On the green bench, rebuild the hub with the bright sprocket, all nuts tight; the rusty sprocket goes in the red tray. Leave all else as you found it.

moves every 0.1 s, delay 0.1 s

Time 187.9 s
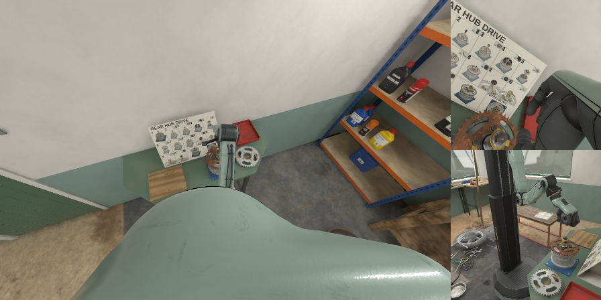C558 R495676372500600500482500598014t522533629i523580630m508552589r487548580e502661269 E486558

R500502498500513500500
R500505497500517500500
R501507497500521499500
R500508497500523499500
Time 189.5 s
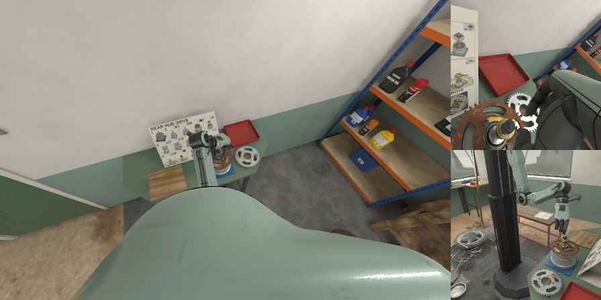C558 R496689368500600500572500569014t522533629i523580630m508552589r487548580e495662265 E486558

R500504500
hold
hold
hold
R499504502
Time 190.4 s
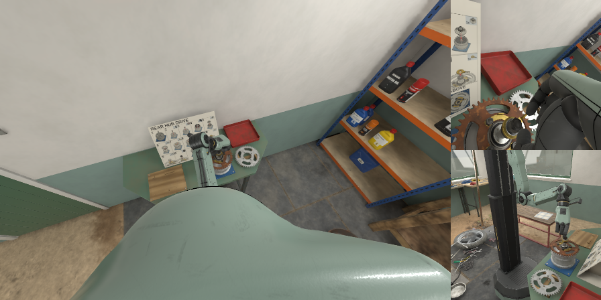C558 R495694370500600499573500569014t522533629i523580630m508552589r487548580e495661267 E486558

R499511501
R500508500
R500505500
R500503500
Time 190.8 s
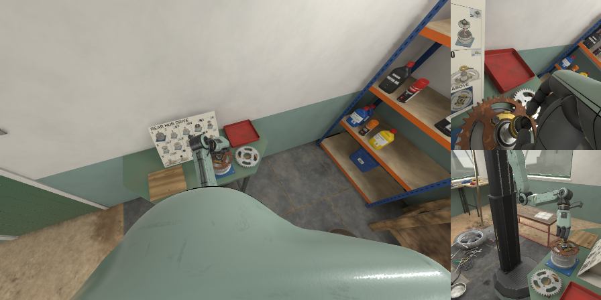C558 R494699371500600499573500569014t522533629i523580630m508552589r487548580e495661266 E486558

hold
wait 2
Rt500503500i500497500
Rt500505500i500496500
Ri500495500
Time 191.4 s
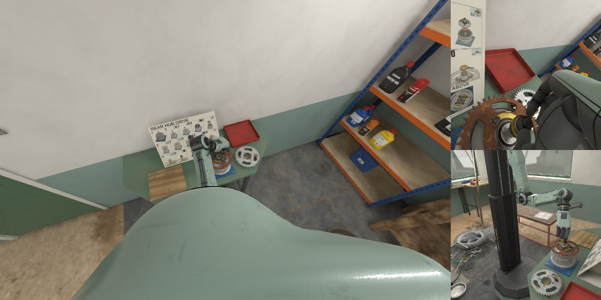C558 R494699371500600499572500569012t522534629i523578630m508552589r487548580e495661266 E486558

Rt500501500i500495500
Rt500497500i500495501
Rt501501499i501497499
Rt502511495i502491494m500500497r500501497
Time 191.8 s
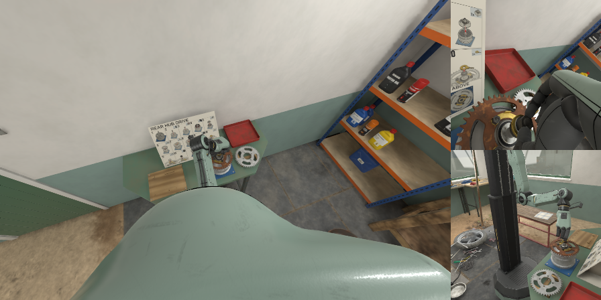C558 R494699371500600500573500569009t522535629i524574631m508552589r487548580e495661266 E486558

Rt502519491i503484490m500500496r500500496
R500500500500492500500t502520490i503482489m500500496
R500499500500478500500t502520491i504480489m500500496r500500497
R500499501500469500500m500500496r500500497
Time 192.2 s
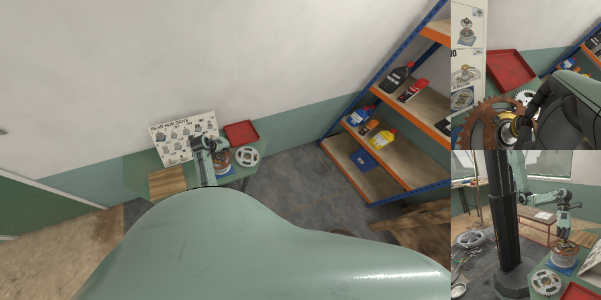C558 R495699371500600499566501576006t523537628i524573630m508552585r487548576e497662263 E486558

R500500501501467500500t500520490m500500496r500500497
R500500502501468500500m500500496r500501497
R500500502500469500500m500500496r500501497
R499500501500470500500
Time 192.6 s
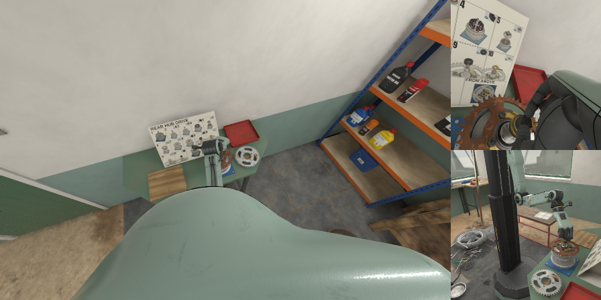C558 R494699372500600499522501597006t524538629i525573631m508552580r487549572e499663259 E486558

R500500501501470500500i503480488m500501497r500501497
R500500501500470500500
R500500501500469500500
R500500501500468500500m500501499r500502499
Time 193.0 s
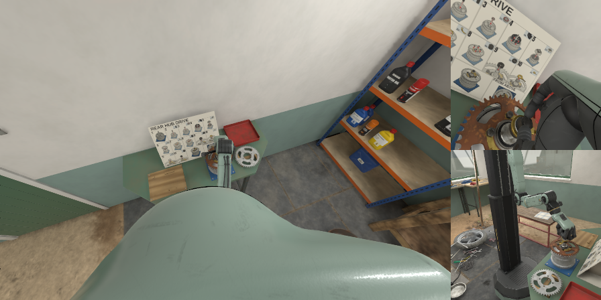C558 R494699372501600500476500597007t523538629i524573631m508553576r487550568e502662261 E486558

R500500501500467500500
R500501501500466500500
R500501501499463500500
R499501501499461500500
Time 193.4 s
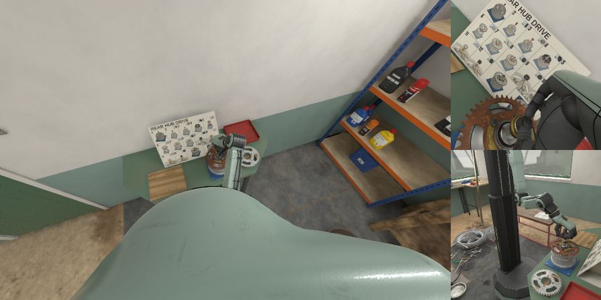C558 R494699372501600501431500573007t523538629i524573631m508554576r487552568e506660273 E486558

R499501501499459500500
R499501501499458500500
R499501500499456500500
R499500500499454500500
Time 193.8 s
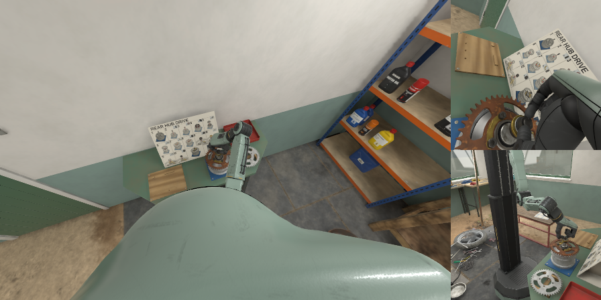C558 R493699372500600501402500518007t523538629i524573631m508554576r487552568e509652290 E486558

R499500500499466500500
R500500500499485500500
R500500500
hold
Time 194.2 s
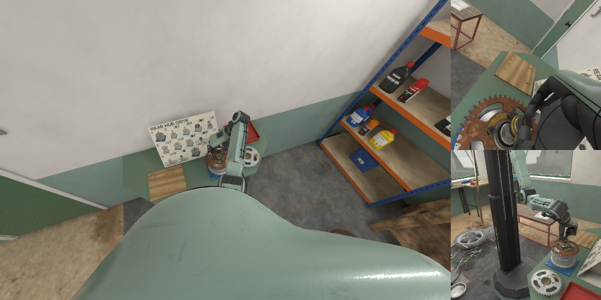C558 R493699372499600501402499478007t523538629i524573631m508554576r487552568e509647299 E486558

Rt501519490
Rt501510496i502490495
Rt501500500i500499500
Rt500499500i500501500
hold
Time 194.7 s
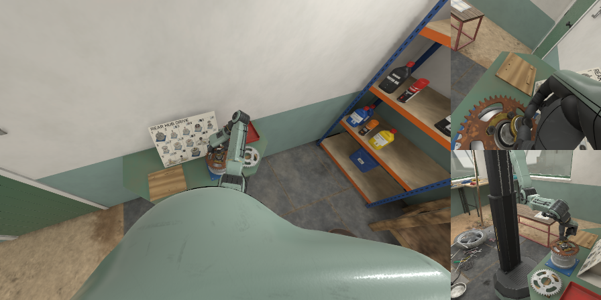C558 R493699372500600500402500479009t523536629i524575631m508554576r487552568e509647299 E486558

Rt500499500i500501500
Rt500498500i500502500
Rt499494501i499505499m500500501r500499501
Rt499495500i499506499m500499506r500498505
Rt499498500i499503500m500498509r500497508
Rt500502499m500498509r500497508
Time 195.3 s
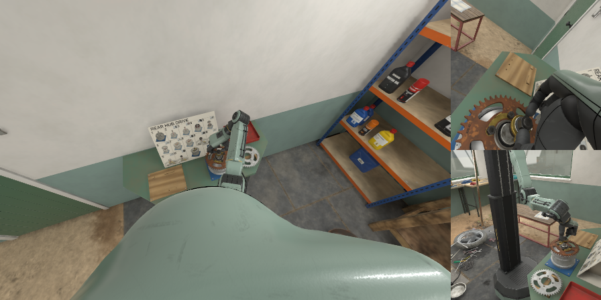C558 R493699372500600500402500479017t522531629i523580630m508553579r487550571e509647299 E486558

R500500500500511499500i500499500m500500507r500499506
R501500501500530499500t500501500m500500505r500500504
R501500500500541500500
R501499499501544501500
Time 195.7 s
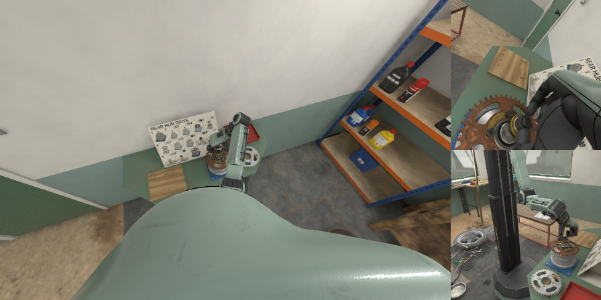C558 R494699372501600500400501508014t522533629i523580631m508552589r487549579e509653289 E486558

R501499499501544500500
R501500499501541500500
R500500500501539500500
R500500500501538500500
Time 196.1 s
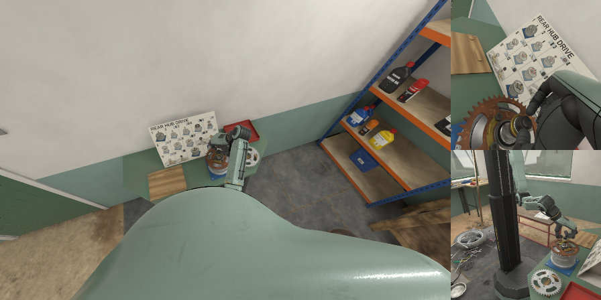C558 R494699372500600500425500566014t522533629i523580631m508552589r487549579e505660272 E486558

R500500499501535500500
R501500499500533499500
R500500499500532499500
R500500499501531499500
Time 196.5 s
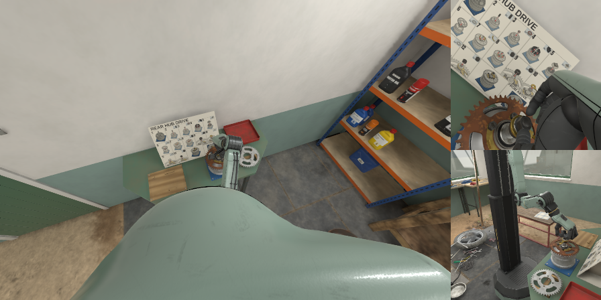C558 R495698372500600499469501595014t522533629i523580631m508552589r487549579e502662261 E486558

R500500499501531500500
R500499499500531500500
R500500499500531499500
R499500500500531499500
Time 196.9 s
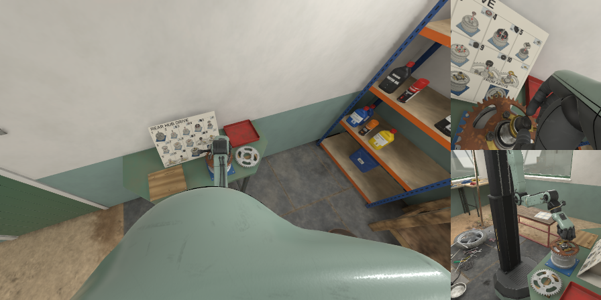C558 R495698372500600500517500599014t522533629i523580631m508552589r487549579e499663258 E486558

R499500500500531500500
R499500499500532500500
R499500499499534499500
R499499500499536499500
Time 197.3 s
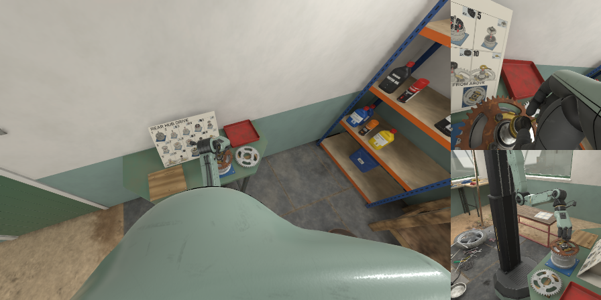C558 R495698371500600500561500579014t522533629i523580631m508552589r487549579e496662264 E486558

R499499500499538500500
R499500500499541500500
R499500499499537500500
R499499499499521499500
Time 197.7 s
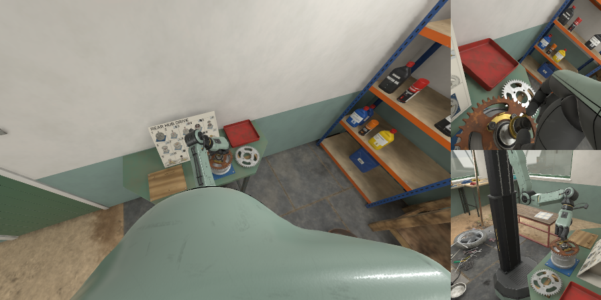C558 R494698371500600500595500531014t522533629i523580631m508552589r487549579e490658278 E486558

hold
hold
hold
R500501500500499501500t500502500i500497500
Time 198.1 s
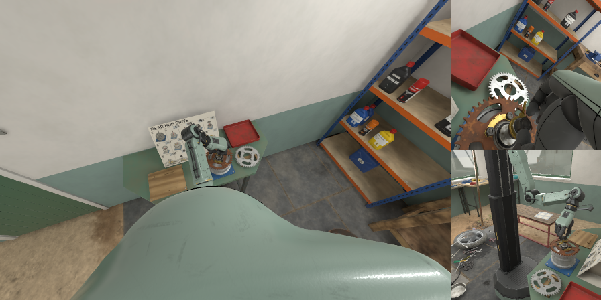C558 R494698371501600500598500520014t522533629i523580631m508552589r487549579e489657280 E486558

R500501501500498501500t500504500i501495500
R500500501500498500500t500504500i501495500
R500500500500497500500t500503500i501495500
R500500499500496500500t500502500i500495500
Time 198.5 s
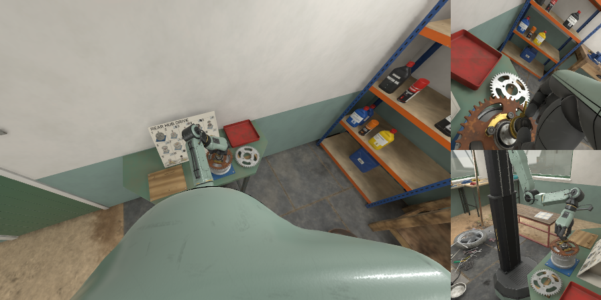C558 R494698371500600500597500523008t522536629i524575631m508552589r487549579e490657279 E486558

R500500500500492500500t500500499i500498500
R500500501500478500500t500501498i500497498
R501500501500465500500m500500497r500500498
R501500500500461500500t500504499i501495498r500500496
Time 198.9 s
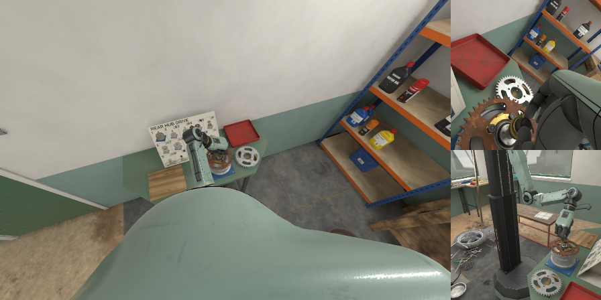C558 R494698371500600499589500546007t522536628i524573631m508552589r487549579e493660271 E486558

R501500500501462500500m500500496
R500500500501464500500t500505498i501495498m500500496r500500497
R500501500500466500500t500506498i501494498m500500496r500500497
R500501500500468501500i501493497m500500497r500500497
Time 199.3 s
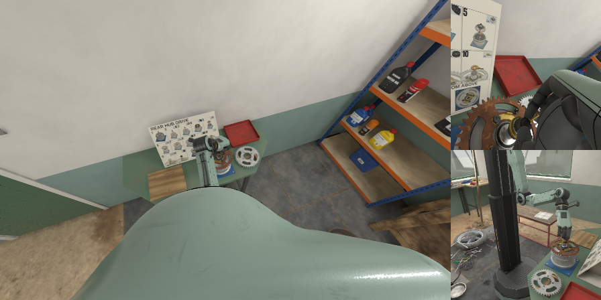C558 R494698371501600499550500587007t523537629i524572630m508552584r487549575e498663261 E486558

R500501500501469501500t500507497m500500497r500501497
R500501500501468501500
R500501500500468500500t501508496i502492496m500501497r500501498
R500501500500469500500t501509496i502491496m500501497r500501497
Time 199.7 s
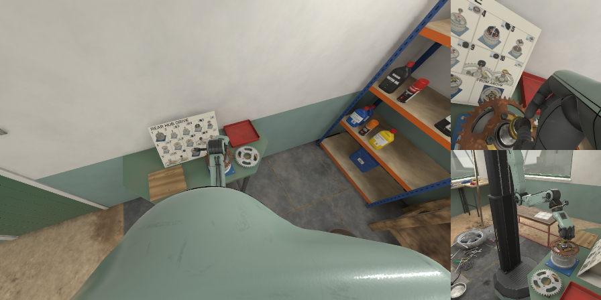C558 R494698372500600500504500600007t522537629i524572631m508552580r487550571e500663259 E486558

R500501500500469500500
R500501500500467501500m500501498r500501498
R500501500499467501500
R500501500499466500500
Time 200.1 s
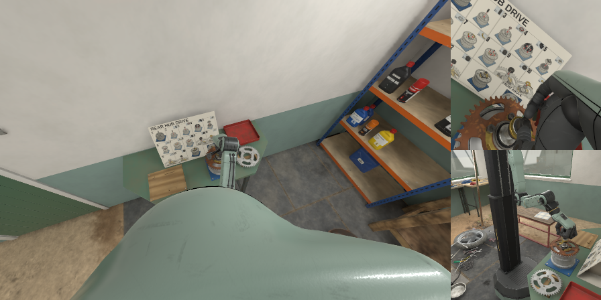C558 R494698372500600501456500590007t523537629i525572631m508554577r487551568e503662265 E486558

R500501500500463500500
R499501500500462500500
R499501500499460500500
R499501500499457500500
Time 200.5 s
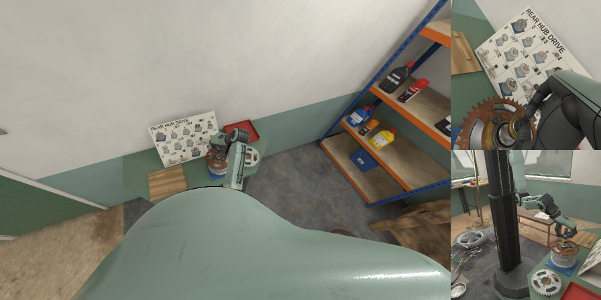C558 R494698372501600501415500553007t522537629i525572630m508554577r487551568e507657280 E486558

R500501500499456501500
R500501500499456500500
R499501500499462500500
R500501500499479500500
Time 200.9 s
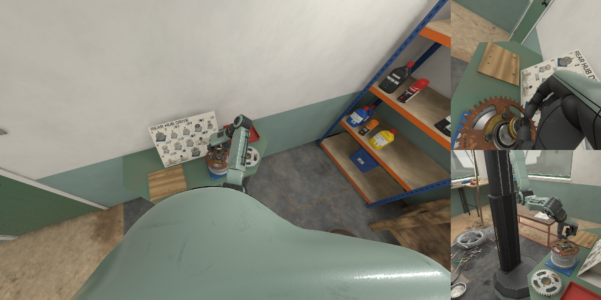C558 R493698372500600501401500489007t523537629i525572630m508554577r487551568e509648297 E486558

hold
hold
Rt500508497i501492497m500500499
R501501500499502500500t500503499i500497499
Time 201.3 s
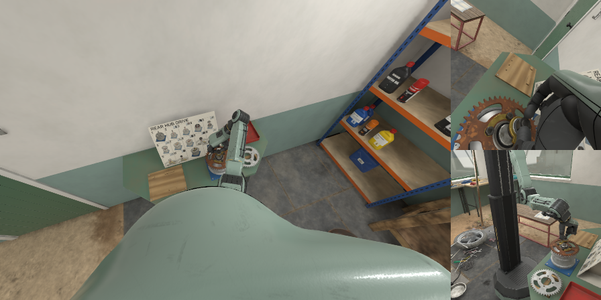C558 R493698372500600501402500478008t523537629i525572630m508554577r487551568e509647299 E486558

R501501501499504500500t500499500i500501500m500500501
R501501501500507499500m500500501
R501501501500522499500t500498500i500501500
R501501500500538500500i500501500
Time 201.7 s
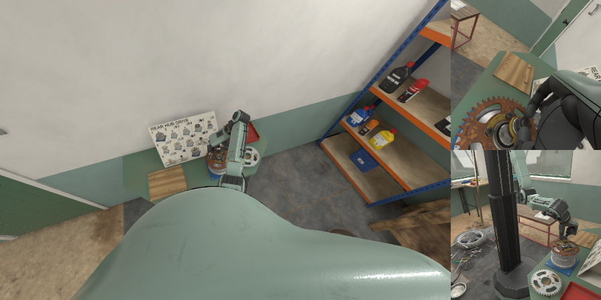C558 R493698372501600500401501488009t523536629i525573630m508554577r487551568e509650295 E486558

R501500499500545500500t501497500i500502500
R501499499501545500500i500503500
R502500499501543500500t500498500i499503500
R501501500501540500500t499500500r500500501
